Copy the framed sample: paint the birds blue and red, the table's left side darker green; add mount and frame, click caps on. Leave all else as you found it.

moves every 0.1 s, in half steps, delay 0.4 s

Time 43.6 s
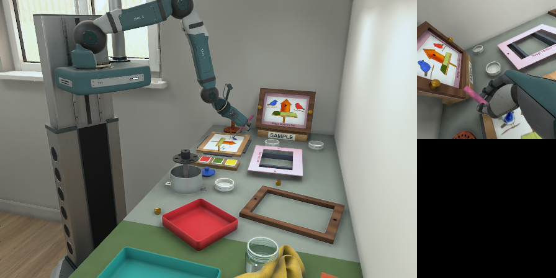C520 R541610606537556574564542436010t515534625i524558625m506559625e474487578

R498500487500502500500
R499500486500502500500
R501500487500502500500
R505500487500502500500
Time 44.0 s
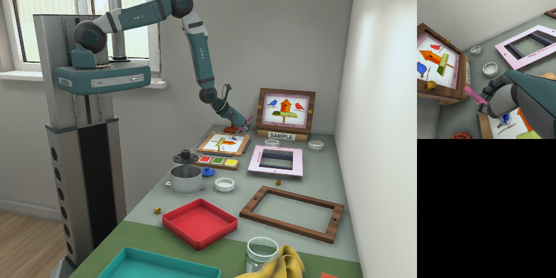C520 R540610604538556573563542435010t515534625i524558625m506559625e474486577

R509500489500502500500
R511500490500502500500
R513500494500502500500
R513500494
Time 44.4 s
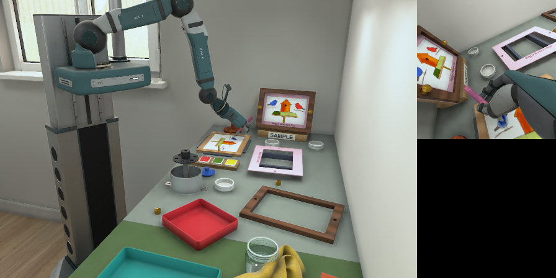C520 R540610601539557573562542434010t515534625i524558625m506559625e474486575

R514498496500502500500
R509498496
hold
R501500498
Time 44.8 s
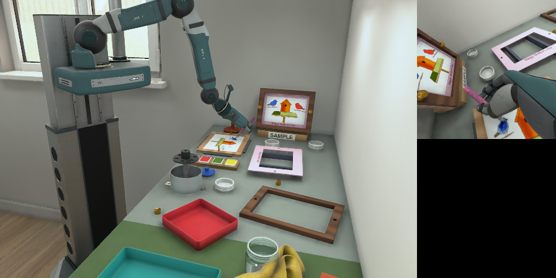C520 R542610600540557572561542433010t515534625i524558625m506559625e474486574

hold
hold
R499484497
R499468490501502498500
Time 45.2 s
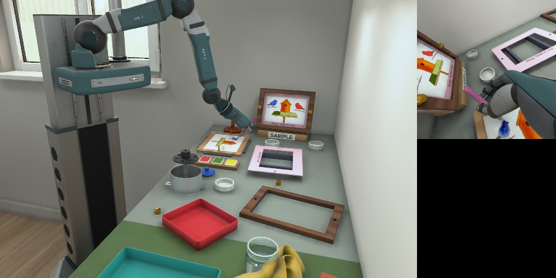C520 R544610599541557572560543432010t515534625i524558625m506559625e475487574

R498466464502508497500
R496476432500512496500
R493486405500516496500
R494488392501520494500
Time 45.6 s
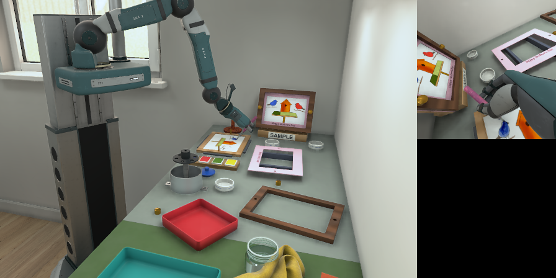C520 R544608599541557572560542432010t515534625i524558625m506559625e474486573

R492488388502522492500
R491488385501522491500
R492488384500522493500
R492488384500522493500
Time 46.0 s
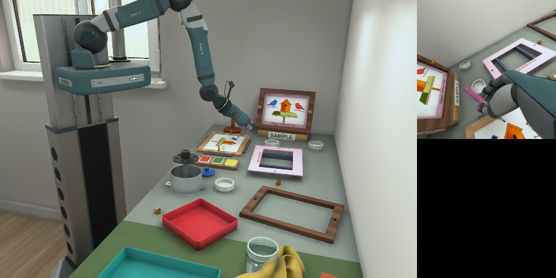C520 R543603584549555568555541427010t515534625i524558625m506559625e474481567

R491488385501524491500
R489488384501524491500
R489488384498522492500
R490488383498522492500
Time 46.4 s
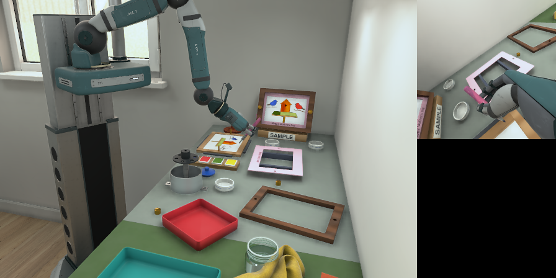C520 R542600561562551559545539419010t515534625i524558625m506559625e474479555

R489490384498522492500
R489488384498522492500
R489488384498522492500
R489488384498522492500
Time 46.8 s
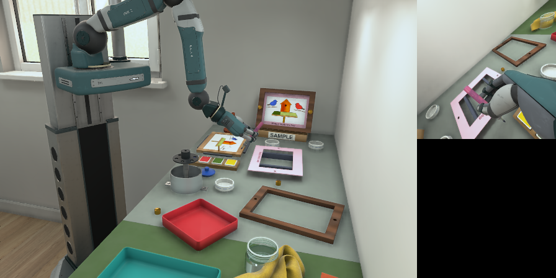C520 R541598537574548548534536413010t515534625i524558625m506559625e473479542

R488490386497522494500
R487490385497522494500
R488488383497520494500
R488488383495520492500
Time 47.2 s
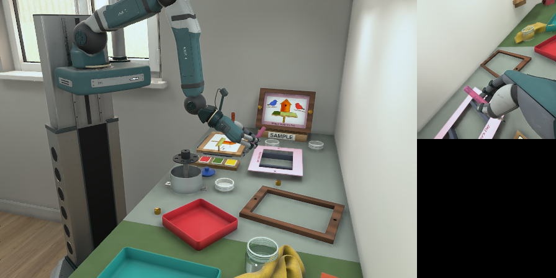C520 R539595514583543535521533408010t515534625i524558625m506559625e470479530

R488488386495520492500
R487488385495520492500
R488488383495518492500
R488488383495518492500
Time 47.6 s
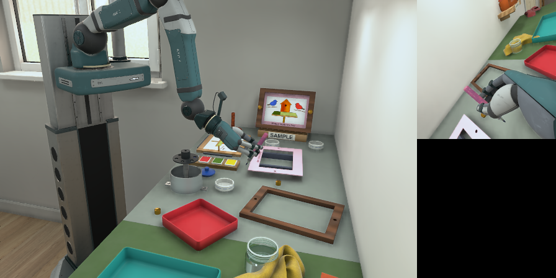C520 R537593490589540521509530405010t515534625i524558625m506559625e466481519

R488490386495518492500
R488488386494516494500
R487488388494516494500
R488488386494516494500
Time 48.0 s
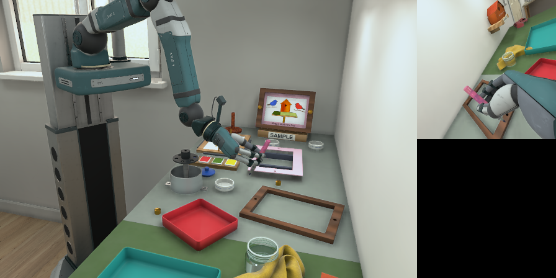C520 R536590467593536508498527404010t515534625i524558625m506559625e462484510

R487490388494514494500
R489488389494514494500
R489488389494514494500
R489490389494514494500
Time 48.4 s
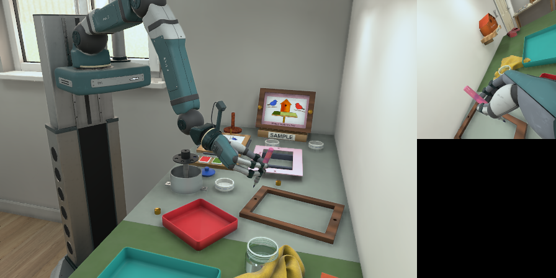C520 R534588443595531496488524404010t515534625i524558625m506559625e458488501

R489490389494512494500
R489490389494512494500
R489490389492512493500
R488498398493510496500
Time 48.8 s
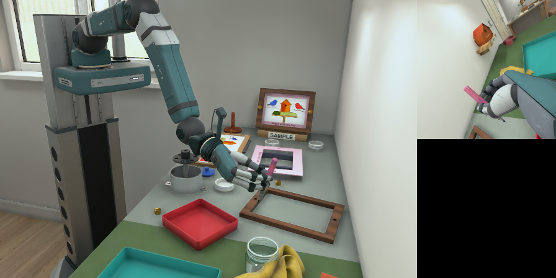C520 R533586423595528487481521404010t515534625i524558625m506559625e453495494

R488524430495508497500
R485552466
R485568494
R485566505
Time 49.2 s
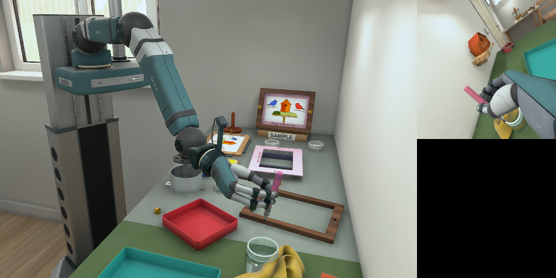C520 R531583398595522477473517405010t515534625i524558625m506559625e450507488

R489552507
R491538507
R495520504
hold
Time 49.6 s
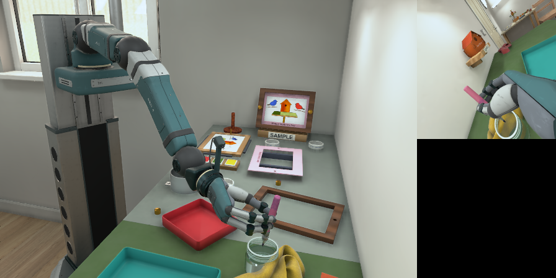C520 R529594392594521474471516406010t515534625i524558625m506559625e447522487

hold
hold
R487500499500502500500
R478500501
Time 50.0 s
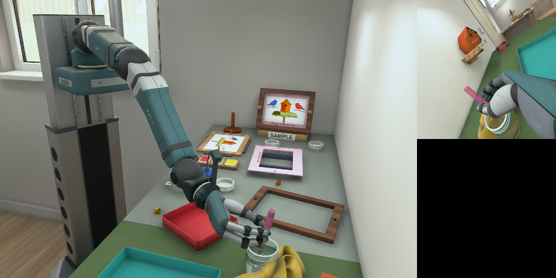C520 R527600393594521474471516406010t515534625i524558625m506559625e446530487

R497498512498500499500
R522498522498496499500
R509502508500498500500
R482500487500504500500
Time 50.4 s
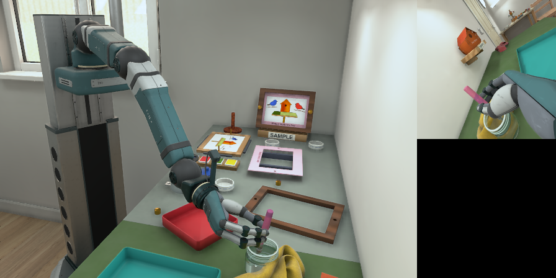C520 R527600393594521474470516406010t515534625i524558625m506559625e446529487

R491500495500502500500
R517500515500496500500
R510500506500498500500
R483500485500504500500
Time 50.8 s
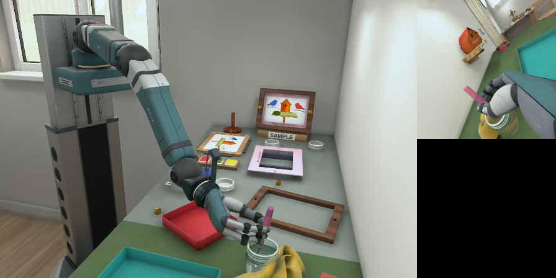C520 R526600394594520474471515406010t515534625i524558625m506559625e447527487

R490500494500502500500
R515500514500496500500
R509500508500498500500
R483500485500504500500
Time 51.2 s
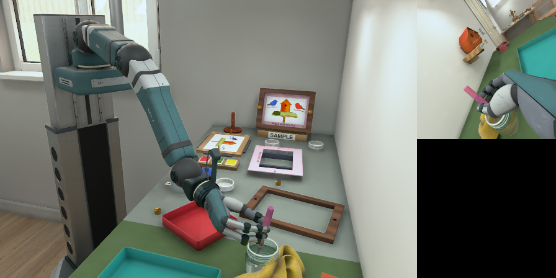C520 R527600395594520474471515406010t515534625i524558625m506559625e447528487

R491500492500502500500
R518500513500496500500
R509500508500498500500
R482500487500504500500
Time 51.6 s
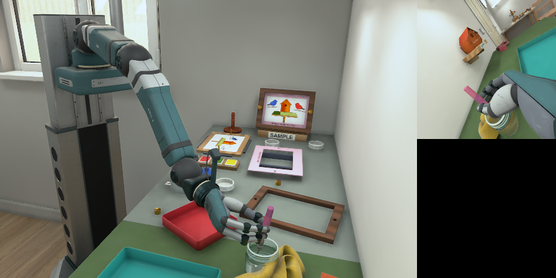C520 R527600395594520474471515406010t515534625i524558625m506559625e447527487

R490498494500502500500
R517500515500496500500
R509500508500498500500
R483500485500504500500
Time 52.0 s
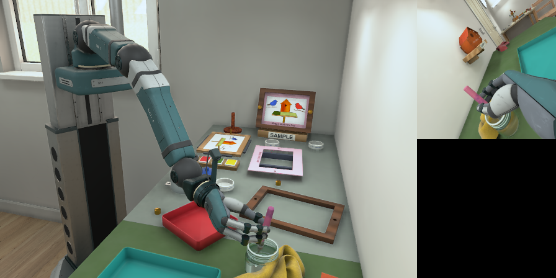C520 R527600395594520474471515406010t515534625i524558625m506559625e447528487

R491498492500502500500
R519500516500496500500
R519500516500498500500
R495500497
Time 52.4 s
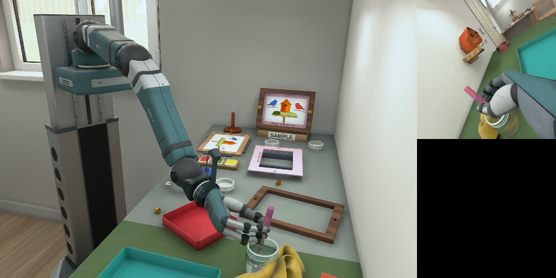C520 R527600395594520474471515406010t515534625i524558625m506559625e447528487

R486500489
hold
hold
hold
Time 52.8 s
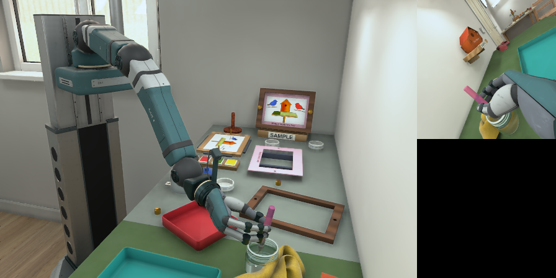C520 R528600396595520475471515405010t515534625i524558625m506559625e447527487

R500484496
R505464491
R509442489500500500500
R510430492
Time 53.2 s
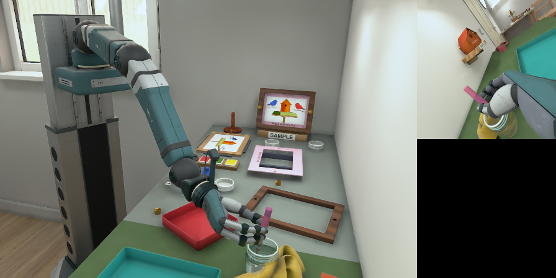C520 R526600395594520474471515406010t515534625i524558625m506559625e447527487

R509430512503498499500
R508442542507496500500
R506466573509494501500
R502486594511492502500
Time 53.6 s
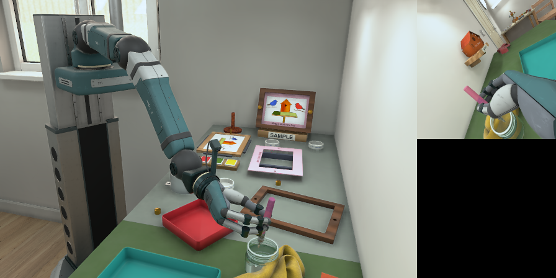C520 R527592393594520474471515406010t515534625i524558625m506559625e447522486

R499500604512492500500
R498502606512492500500
R496502605511492502500
R493502605511492502500
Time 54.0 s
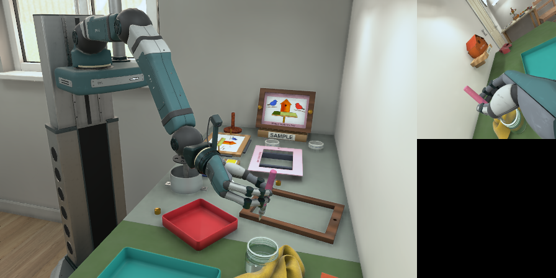C520 R528582403595522478473520406010t515534625i524558625m506559625e449505488

R491502606511492502500
R489504605513492501500
R487504604512492503500
R485504605512492503500
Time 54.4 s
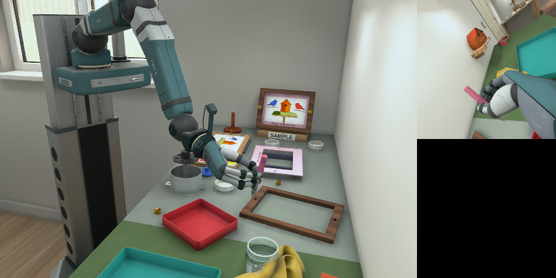C520 R527582424596524484478527406010t515534625i524558625m506559625e451492493

R483504604511492502500
R483504604511490502500
R483504604512490503500
R485504605512490503500
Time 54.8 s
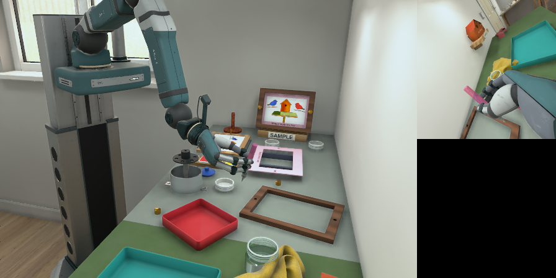C520 R524583445596526491482534408010t515534625i524558625m506559625e453482500

R482506605511490504500
R483506604511488504500
R481510603511488504500
R481512603510488503500
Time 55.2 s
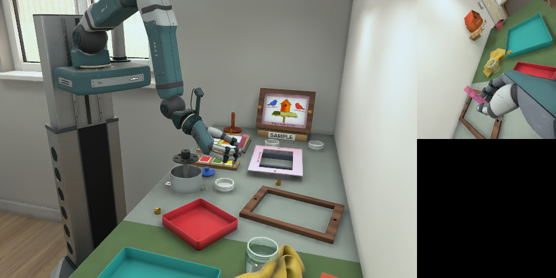C520 R519584466596528499487542410010t515534625i524558625m506559625e455475506

R477518602511488504500
R475522601511488504500
R472530599510486506500
R471534597510486506500
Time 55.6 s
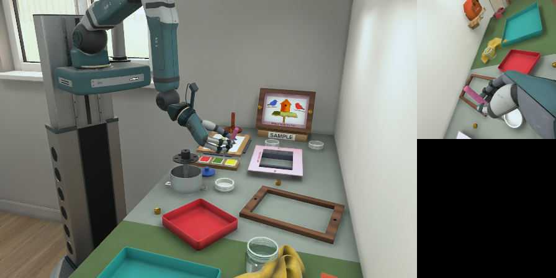C520 R515585487595531508492548413010t515534625i524558625m506559625e457471514

R470538594510486506500
R470540589509486505500
R475546574507488504500
R482546554505490503500
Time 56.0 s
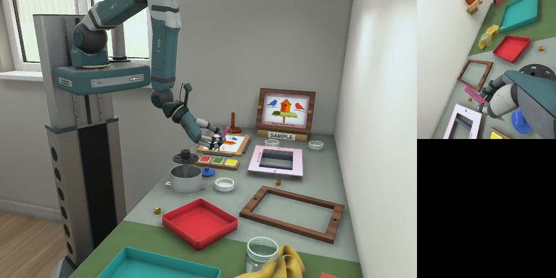C520 R509591507592533519498554416010t515534625i524558625m506559625e462471521

R492542530
R497532512502498501500
R499518502
R500506500
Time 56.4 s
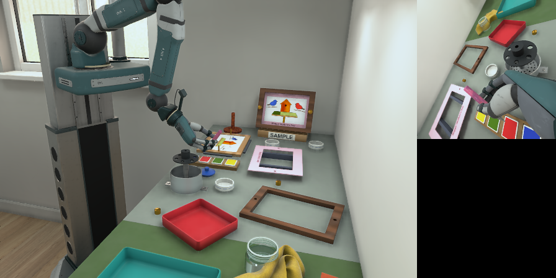C520 R503599524589535528503559419010t515534625i524558625m506559625e469478528

hold
R500500500
hold
hold
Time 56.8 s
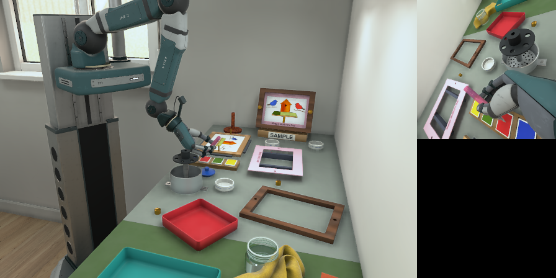C520 R502605526589535530504560420010t515534625i524558625m506559625e472486529

R504506505499498502500
R507510509499496502500
R508514507
R505512499500500500500
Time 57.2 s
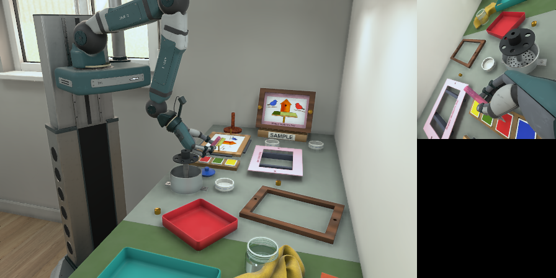C520 R502605526589535530504560420010t515534625i524558625m506559625e472486529

R501506487500504500500
R499502478500506500500
R505500484
R513500498500500500500
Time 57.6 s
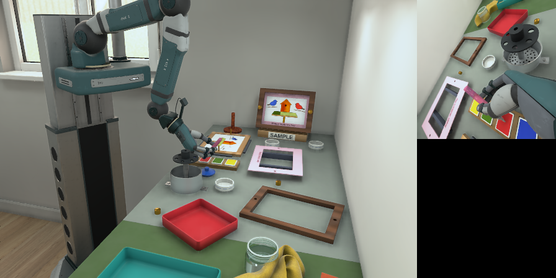C520 R504607527588536531505559420010t515534625i524558625m506559625e473487530

R514500515500496500500
R513500526500492500500
R504500525
R496500519500496500500
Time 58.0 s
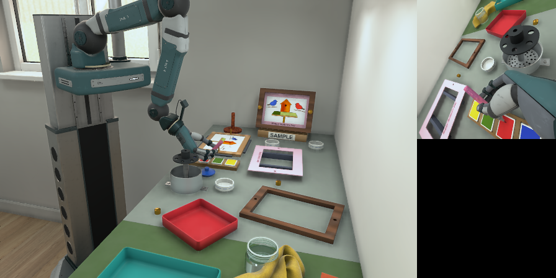C520 R504608524589536529503559420010t515534625i524558625m506559625e473488528

R486500501500500500500
R484500484500504500500
R488500472500508500500
R496500472500508500500
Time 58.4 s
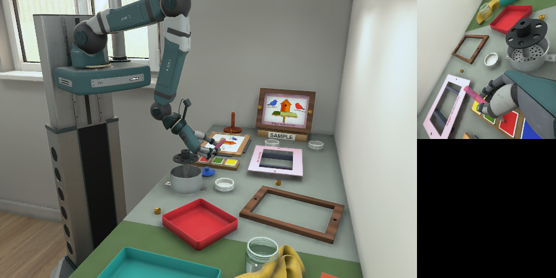C520 R506608528587536533506560420010t515534625i524558625m506559625e474488531

R505498484
R512498500500500500500
R514500515500494500500
R513500526500492500500
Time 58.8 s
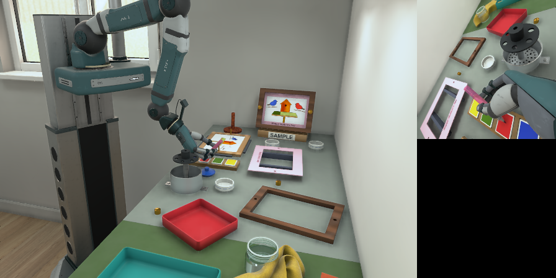C520 R504608526588536530503560420010t515534625i524558625m506559625e473488529

R505500526500492500500
R498498520
R493492512
R494486506
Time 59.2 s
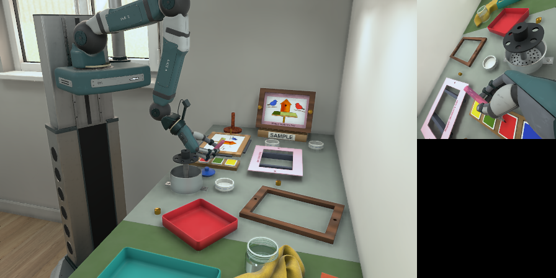C520 R506608526588536531504560420010t515534625i524558625m506559625e473487529

hold
R499496502
hold
hold
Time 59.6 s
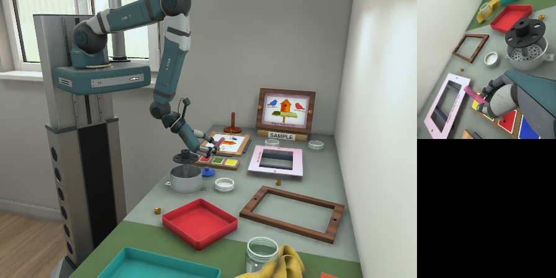C520 R505607530587536534506560420010t515534625i524558625m506559625e474487532

R502486504500498500500
R507474509
R520470526500492500500
R535474544500486500500
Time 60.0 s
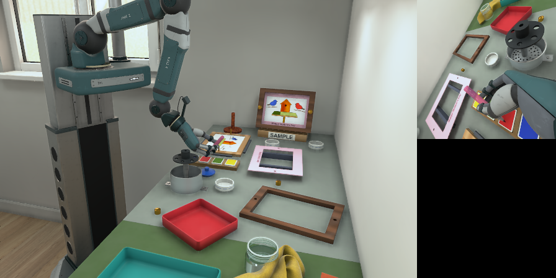C520 R505606530587536534507560420010t515534625i524558625m506559625e473486532

R548478563500482500500
R556482575500478500500
R559492581500478500500
R560504584500478500500
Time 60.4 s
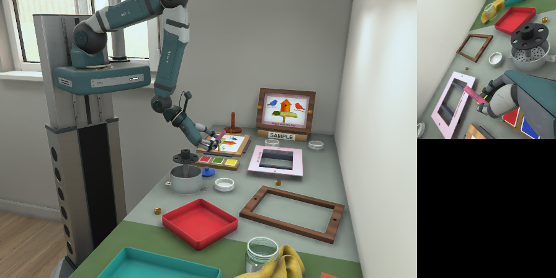C520 R508601534586536537510560420010t515534625i524558625m506559625e472481535

R556516582500480500500
R553524575500482500500
R542526562500486500500
R531526546500490500500
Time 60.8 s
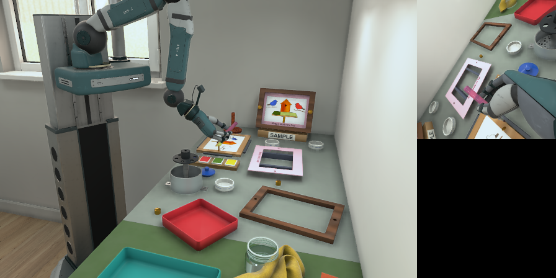C520 R519599549579536549521560423010t515534625i524558625m506559625e472477546

R515526525500494500500
R506524510
R501514503
hold
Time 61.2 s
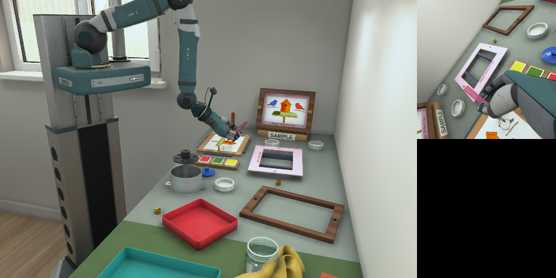C520 R529603564573536558530560425010t515534625i524558625m506559625e475481555

R498500499
hold
hold
hold
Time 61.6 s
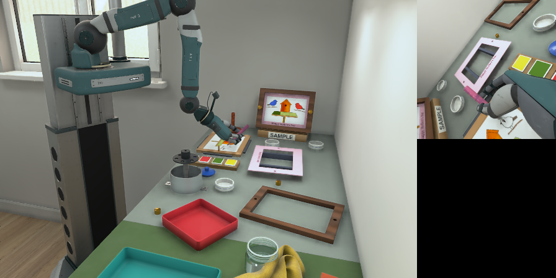C520 R530607566572536559531560426010t515534625i524558625m506559625e476486557

R496508495
R493516491500502500500
R497516494
R502508497
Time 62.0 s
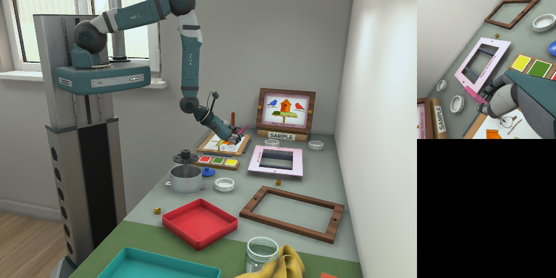C520 R530607566572536559531560426010t515534625i524558625m506559625e476486557

R505504503
R507502509500498500500
R510500511
R509500508
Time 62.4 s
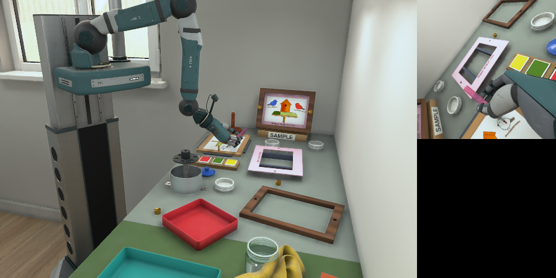C520 R530610565573536559530560426010t515534625i524558625m506559625e477488557

R510500503
R510500499
R510498499
R507498500
